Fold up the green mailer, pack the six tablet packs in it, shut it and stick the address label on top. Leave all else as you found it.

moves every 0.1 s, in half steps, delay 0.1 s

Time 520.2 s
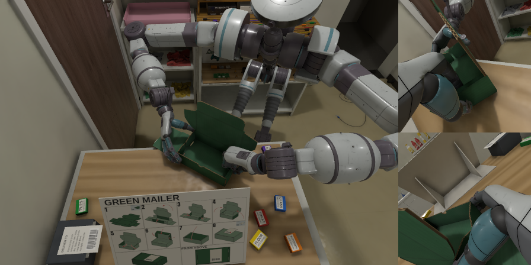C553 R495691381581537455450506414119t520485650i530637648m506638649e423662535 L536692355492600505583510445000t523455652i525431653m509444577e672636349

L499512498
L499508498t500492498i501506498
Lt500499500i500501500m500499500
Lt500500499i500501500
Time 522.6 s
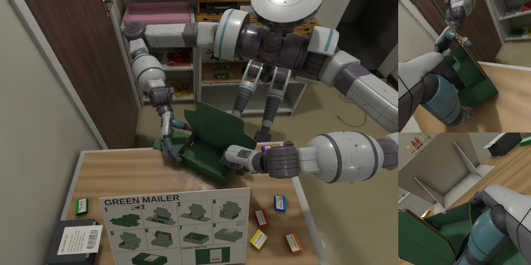C553 R495691381581537455450506414119t520484649i530637649m506638649e423662535 L537689355491599505583510446017t521468653i522415655m508446597e673634349

Lm500496506
Lm500496505
Rt502505501i499494502 Lm500498503
Rt502504501i499495501
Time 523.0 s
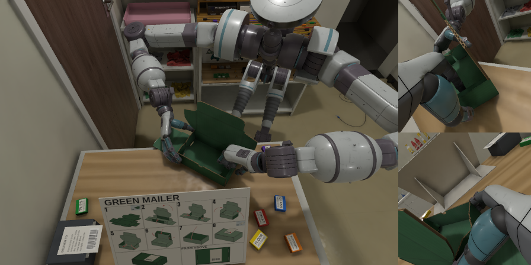C553 R495691381581537455450506414119t521484649i530637649m506638649e423662535 L536690355492600505583510445020t521468653i523415655m508441603e672634349

Rt500502501i500498501 Lm501501500
Rt500500501i500501500m500501500 Lm501502498
Rt500499500i500501500 Lm501502497
Rt500500499i500501499m500502499 Lm500502496
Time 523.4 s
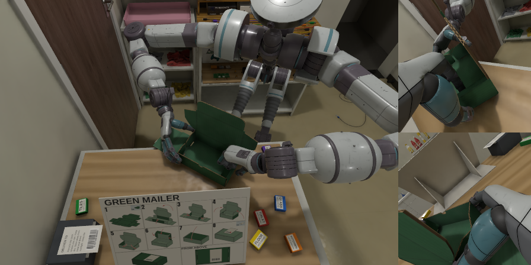C553 R495691381581537456450506414119t520481649i530638648m506639649e423662535 L536690355492600505583510445019t521468653i522415655m509443601e672634349

Rt500500499i500501499 Lm500502496
Rt500499499i500501499m500502498 Lm500502495
Ri500501499m500501498
Rm500501498 Lm500502495
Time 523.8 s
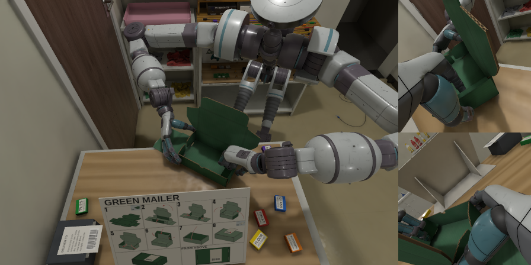C553 R495691381582537456450507414119t520480648i530640647m506641647e423662535 L536691355492600505583510445018t521468653i522415655m509444596e672634349

R500498500503500497500 Lm500502495
R499496498508500494500t501501500 Lm500502495
R499496498511500494500i499499500m500499501
R499496498511500494500t501502500m500499501
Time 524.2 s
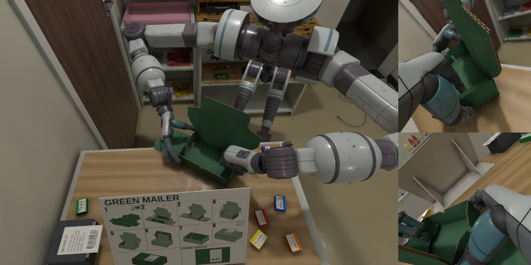C553 R495690381583537457450512414119t520479647i530641646m506642646e423661534 L536691355492600505583510445017t521468653i522415655m509446591e672634349

R500496500507500496500
Lm499500500
R500500500502500499500t502498499i500501499m500501500 Lm499500501
Rt502502501i500499500m500499500
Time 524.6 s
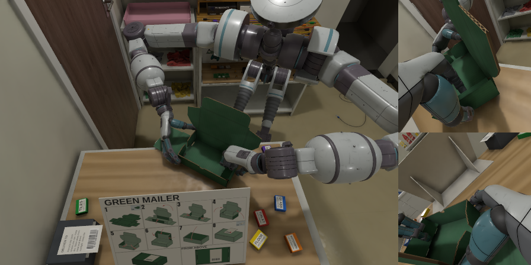C553 R495690381583536458450515414119t520479646i530641645m506643646e423661534 L536690355492600506583510445017t521468653i523415655m508446590e672634349

Rt502511504i500493503m500496501 Lm500500502
Rt501522506i499487505m500492502
Rt501525506i499485505m500491502 Lm500500502
R500500500m500492502 Lm500499501
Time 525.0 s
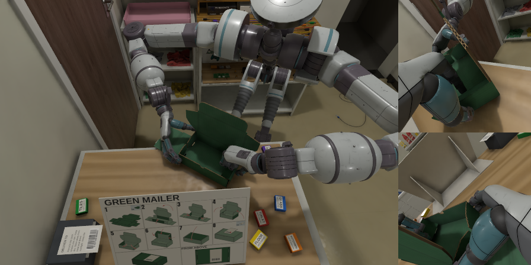C553 R495690381583536458451515414119t520486649i530636648m506640647e423661534 L536691355492600506583510445017t521468653i523415655m508447592e672634349

Li500501499
Ri500489504m500491502
Rt500519504i500488504
Rm500490503 Lt500498500i500502500
Rt499518504 Lt501493499i501506499m500500498
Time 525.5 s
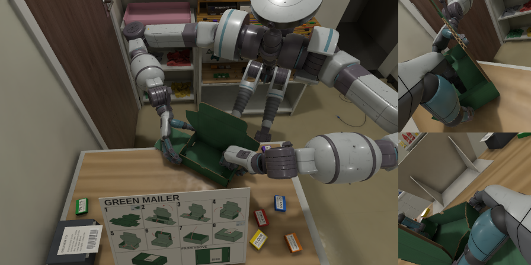C553 R495690381583536458451515414119t521486650i530636648m506640647e423661534 L536691355492600506583510445018t521468653i523415654m508446593e672634349

Rt500515503i500491503m500492502 L500498500t501485496i502514497m500501496
Rt500513503i500493503m500493502 L500494500t502476493i504523493
Rt500511502i500495502m500494501 L498492501t502472491i504525492m500500496
Rt500508501i500496501m500495501 L497496503t503471491i504524492m501500496
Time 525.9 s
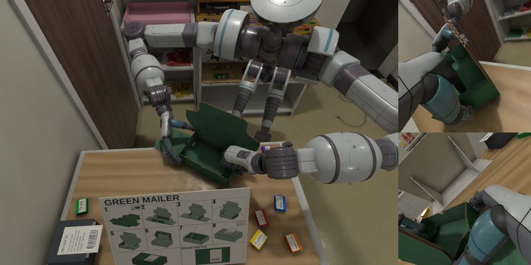C553 R495690381583536458451515414119t520485650i530636649m506639648e423661534 L537690355492600505583510445011t522465653i524421653m508446589e672634349

Rt500506501i500497501m500496501 Lt502471490m501500496
Rt500504501i500497501 L497502503t503470489i502511496m500500497
Rt500503501 L497502503t502470489i501507498m500500497
Rt500504502m500494502 Lm500500496
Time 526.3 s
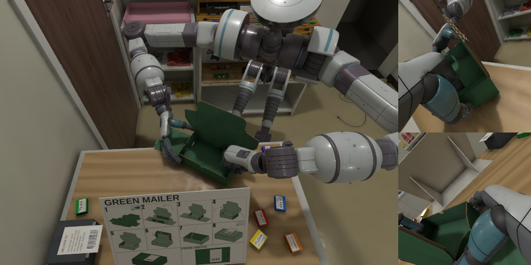C553 R494690381583536458451516414119t520485649i530637648m506640648e423661534 L536690355492600505583509445000t523459652i526434650m509445584e672634349

Rm500495502 L497502503t503474491i502511497
Lt502479493i501510497m500499497
Rm500497501 Lt502484495i501506499m500499498
Rt502506502i501498501 Lt501489497i499501500m500499498
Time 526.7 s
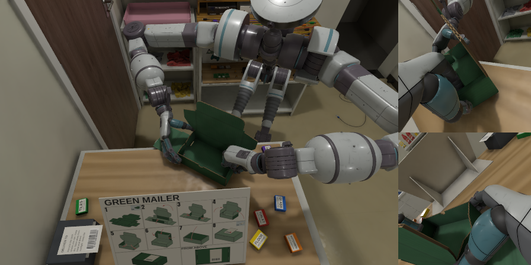C553 R494690381583536458450515415119t518483649i530636648m506639649e423661534 L536690355492600506583510445000t522457652i525432652m509445580e672634349

Rt502505501i501499501 Lt501493498i499496501
Rt502504501m500498501 Lt501497499i499493502
Rt502503501i500499501 L498502501t501499500i499493502m500500501
L498506501m500501503
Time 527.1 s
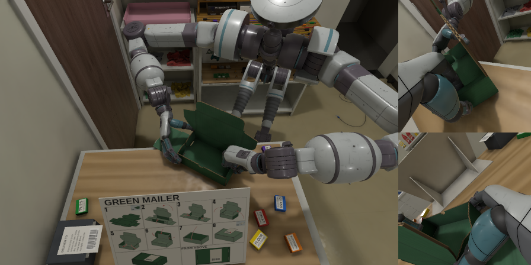C553 R494690381583536458450515415119t519484649i530637648m506639649e423661534 L536690355492600506583510445002t523458652i524426654m509444578e672634349

Rt502502501 L498510501i499500500m500501504
Rt502502501 L498512501
Rt502501500i500499500 L498512501i500502499
Rm500498501 L500512500t500495499i500503499
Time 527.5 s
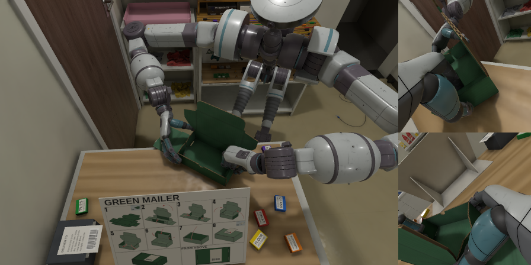C553 R495690381583536458450515415119t519483649i530637649m506639649e423661534 L536691355492600505583510445005t523459653i524424654m509445581e672635348

Rt503501501i499500500 L499512498t500494498i500504499m500499500
Rt503502501 L499512498t501492498i501506499m500500499
Rt503504502i500499501 Lt501491497i501506498m500500499
Lm500500499
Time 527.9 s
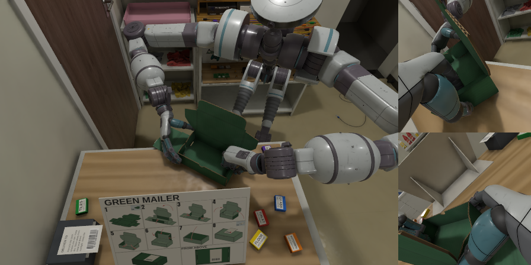C553 R495690381583536458450515414119t520482649i530638648m506640649e423661534 L536692355492600505583510445003t523459653i524427654m509444580e672635348

Rt502503501 Lt500492498i500502499m500500499
Rt502502500i500499500m499498500 Lt500490497i500503499
Rt502501500 Lt500488497i500505499
L500508500
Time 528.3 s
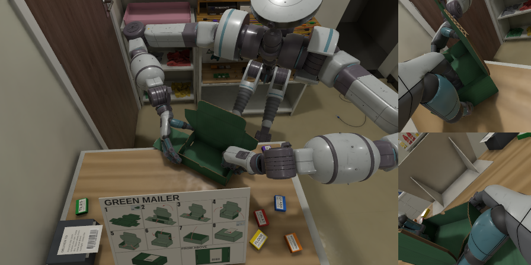C553 R495690381583536458450515414119t520483649i530638648m506640649e423661534 L536692355492600505583509445002t523458652i524428653m509444579e671635348

Rt501503502i500498501 L502508499i500504499
Rt501507502i500496501m500496501
hold
Rt501506502i499497501 Lt500490497
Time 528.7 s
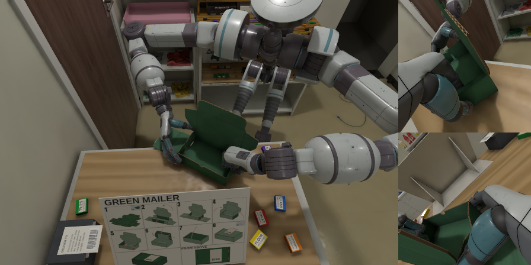C553 R495690381583536458451515414119t520483649i530637648m506640649e423661534 L536692355492600505583509445000t523457652i525430653m509444579e672635348

Rt501505502
Rt501508503i499496502m499495501
hold
Rt502506502i500497501m499496501
Rt502505501i500498501 Lt501484495i501508497
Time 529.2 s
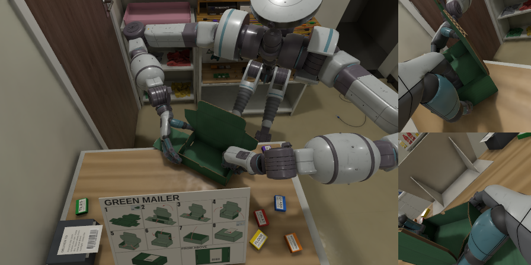C553 R495690381583536458451515414119t520483649i530637649m506640649e423661534 L536692355492600505583509445000t523457652i525430653m509444579e672635348

Rt502504501m500497501 Lt501483494i502510496
Rt501503501i500499501 Lt501481493i502511496
hold
Lt501481494
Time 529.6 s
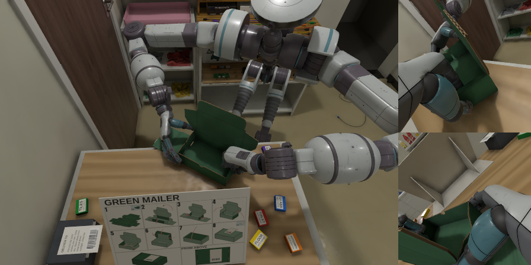C553 R495690381583536458450515414119t520482649i530638648m506640649e423661534 L537692355492600505583509445000t523456652i525431652m509443579e672635348

Rt501502501i500498500m499498501
Rt501501501i500499500 Lm500501500
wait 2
Rm500498500 Lt502478492i502513495
Rt501502500i499500500 Lt502474489i503517493
Rt501501500m500499500 Lt502473489i503518493
hold
Rt501504502i500498501m500498501 Li503518492
Rt501506502i500497501m500497501
hold
Rt501504501m499497501
hold
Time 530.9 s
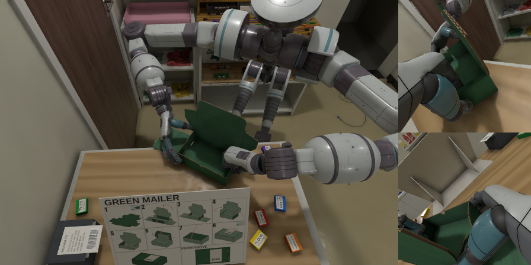C553 R495690381583536458450515414119t520483649i530637648m506640649e423661534 L537692355492600505583509445000t523455652i525432652m509443579e672635349

Rt501505502 Lt502478491i503513494
Lt502481493i502510496
L498512501t501483494i501508497
Ri501498501 L498516501t501484495i501507498
Rt501504501 L498522501t501486495i501506498
Rt501503501i500499501 L498528501i501505498e500506500
L498534501t500488496i501507497
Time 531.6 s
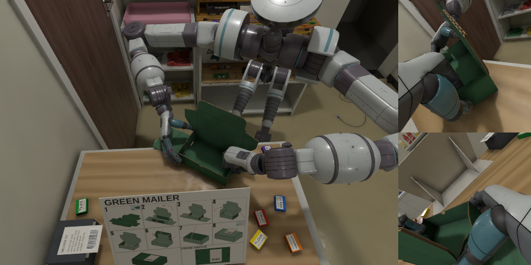C553 R495690381583536458451515414119t520483649i530638648m506640649e423661534 L536692355492600505583509445000t524456652i525431653m509443578e672635349

L498538501
Rt500502500m500498500 L498542501i501506498
Rt500501500i500499500 L500546500t500488497
Rt500499500m500498500 L500548500t499488497
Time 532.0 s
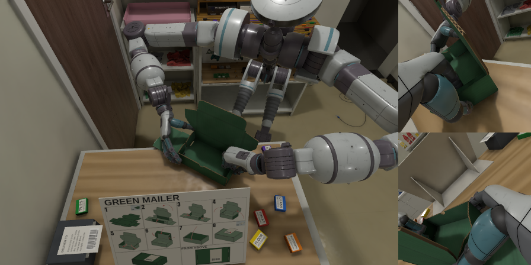C553 R495690381583536458450515414119t520483649i530639648m506641649e423661534 L536693355492600504583509445000t524457652i525433652m509443576e671635348

Rt500501501i500498501
Rt500504501i500496501m499496501 Li500504499
Rt501504501
Rt501503501i499497501
Rm500497501
Rt500501500i500499500m500499500
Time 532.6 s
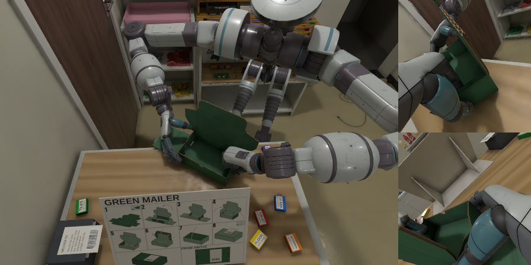C553 R495689382583536458451515414119t521483649i531638648m507641648e423661534 L536693355492600503583508445000t523458653i525433652m509443575e671635348

Rt499500500i501500500m500501500
Rt500499499i500501499m500501499
Ri500501499m500501499
Rt500498499i499501499m500501499
Ri500502499m500501499
hold
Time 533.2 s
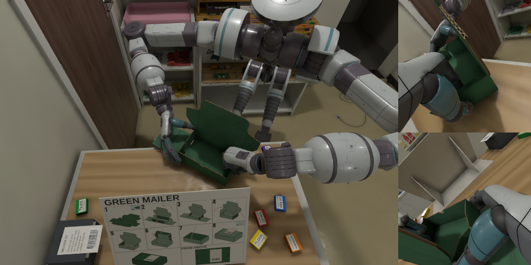C553 R495690382583536458451515414119t521482648i531640647m507643647e423661534 L536693355492600503583509445000t523458653i525433652m509444574e672635348

Ri500500501
Ri500498501
Rt500497498i500499501
Rt500496498m499499501
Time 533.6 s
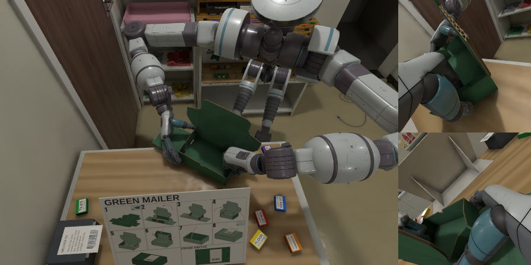C553 R495690382583536458451515414119t521480648i531640647m507643647e423661534 L536693355492600503583509445000t523458653i525433652m509444574e672635349

hold
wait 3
R496506493
R496508493
hold
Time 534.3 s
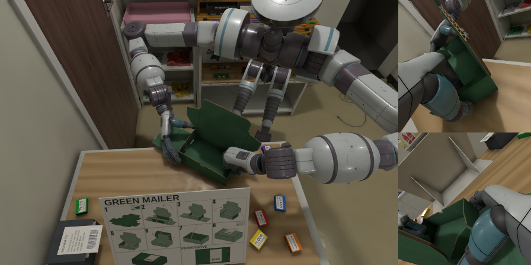C553 R495690381583536458451515414119t521477646i531640647m506643647e423661533 L536693355492600503583509445000t523458653i525433652m509444574e672635349

Rt500499499i499501499
Rt500498499
hold
R496504495 Lt500484495i501507497
L500538500t501475491i503515493m500500506
L500532500t501472489i503518492
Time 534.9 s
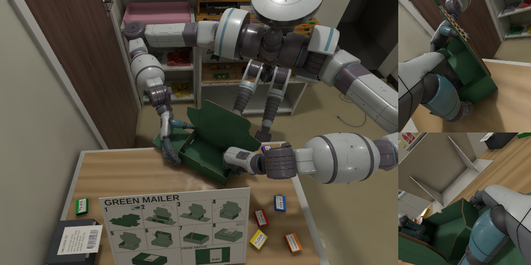C553 R495690381583536458451515414119t521475645i530641646m506642648e423661533 L536693355492600503583509445000t523458652i525434652m509444574e672635349

L498526501t501471489m500500505
L498520501
L498514501t502472489
L498510501t501479492i503514494m500500503
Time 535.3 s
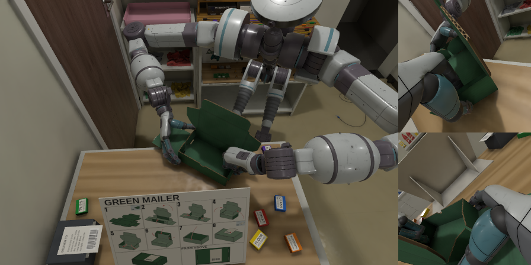C553 R495690381583536458451515414119t521475645i530641646m506642648e423661533 L536693355492600504583509445000t523457653i525433652m509444575e672635349

L498508501t500493498i501505498m500500501
Lt500501500i500500499
Li500499500m500501500
Rt501499500 Lt500501500
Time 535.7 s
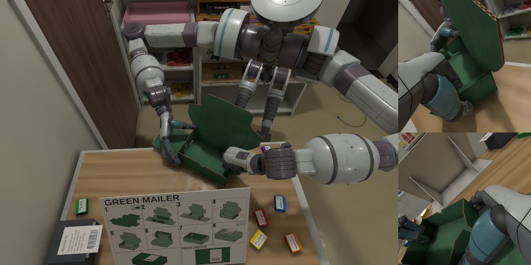C553 R495690381583536458451515414119t521475645i530641646m506642648e423661533 L536693355492600505583509445002t523459653i525432652m509443574e672636349

Li500499500
Lt500503499i499497500m500501503
Lt500504499i499496500
Li499496500m500501504
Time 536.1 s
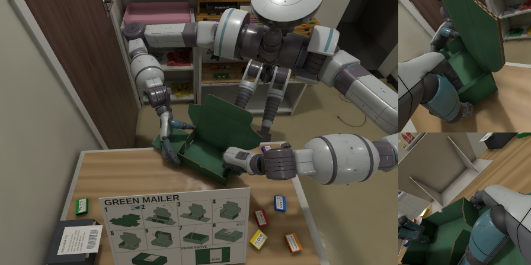C553 R495690381583536458451515414119t522474645i530642646m506642648e423661533 L536693355492600505583510445006t523462652i524428653m509444575e672636349

Rt500501500 L502510499t500501500
L502510499
L503504497504496505500i500501500m500500503
L503498497508494509500
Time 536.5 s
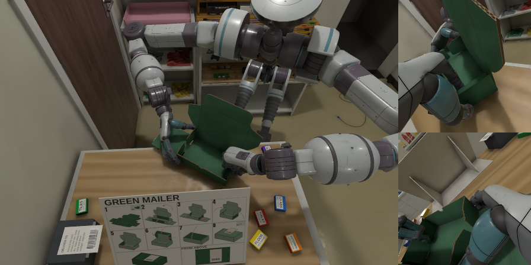C553 R495690381583536458451516414119t522474645i530642646m506642648e423661533 L536693355491599506583511446008t523463652i524425653m509445576e672636349

L505494496509492511500i500502500e528512508
L505492496509492511500i500503499
L502492499t499498500i500498501m499501515
L500496500501498504500t499492499i500503500m499501511
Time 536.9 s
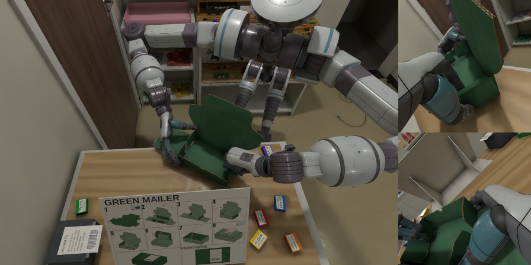C553 R495690381583536458451516414119t522474645i530642646m506642648e423661533 L537691355484598510585519451009t523464652i524424653m509446582e677639350

Ri501500501 Lt500487497i501508498m499500503
Ri501500500m500498501 Lt500490498i501508498m500500496
Rt500506502i500495502m500497501 L500504500t500493499i500505499m500500496
Rt500513504i499491503m500495501 Lt500496500i500501500m500500496
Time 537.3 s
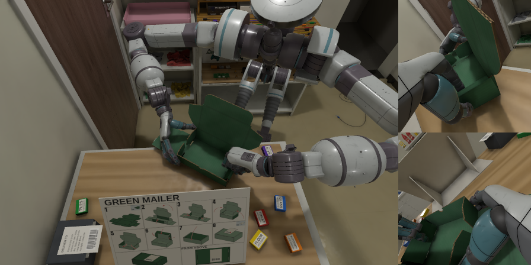C553 R494690381583536458451516414119t521475645i530642646m506641648e423661533 L537691355483598510585520451003t522460652i524426653m509446584e677639350

Rt501517506i499489504m500494501 Lt500499500i500499500
Rm500494501 Lt500501500i500499500m500499499
Rm500493501 Li500498500m500499502
Rt500508502m500494501 Lm500500504
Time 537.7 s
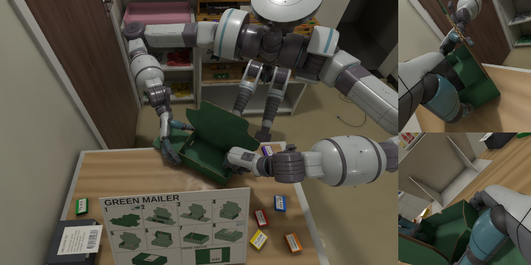C553 R494690381584536459451516414119t522483648i529635649m506639648e423661534 L536691355483598510585520451007t522462653i524423654m509445583e677639350

Rm500493502 Lt501500500i499498501m500500504
Rt500506501i500497501m500494502 Lm500500504
Rt499502501i501498501m500496502 Lm500500504
Rt499499500i501500501m500497502 Lt499500500
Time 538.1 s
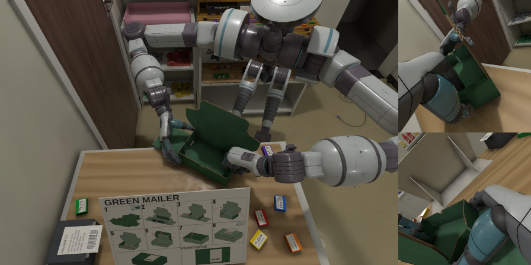C553 R494690381583536459451515414119t522484649i529636649m506639649e423661533 L536691355483598510585520451009t522462653i523421655m509446586e677639350

Rt499497499i501501500m500497501 Lm500500504
Rt500497499i500501500
Rt500497499i500502499m501498500
Rt501498499 L500504500502500499500m500500503
